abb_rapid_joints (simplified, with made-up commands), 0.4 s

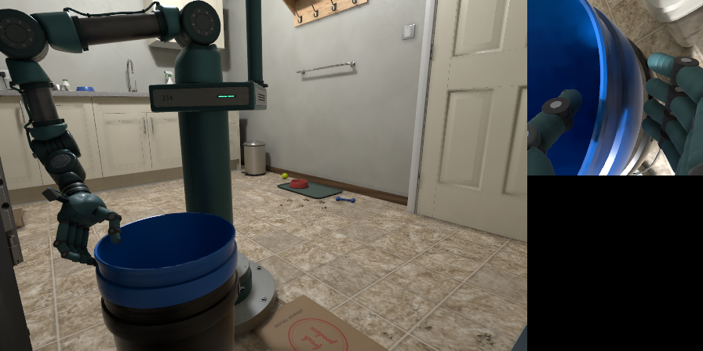R joints 50 95 101 -50 0 19, 444 -108 430, 47 63 -61, 39 -77 -50, 55, tips 0 -39 145, 35 34 147, 12 34 147, -12 34 147, -35 34 147. Camera 985 347 724, -97 -14 -22, -14 99 -2
MoveAbsJ [49.9,94.8,101.0,-50.3,0.4,18.9], v10, fine, tool0;
g_MoveTo 55.3;
Set_thumb [0.0,-39.4,144.8];
Set_index [34.5,34.1,146.6];
Set_middle [11.5,34.1,146.6];
Set_ring [-11.5,34.1,146.6];
Set_little [-34.5,34.1,146.6];

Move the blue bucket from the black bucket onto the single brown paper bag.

MoveAbsJ [49.5,96.5,99.2,-50.3,-0.1,19.1], v40, fine, tool0;
g_MoveTo 41.5;
Set_thumb [0.0,-32.0,144.8];
Set_index [34.5,26.4,146.7];
Set_middle [11.5,26.4,146.7];
Set_ring [-11.5,26.4,146.7];
Set_little [-34.5,26.4,146.7];
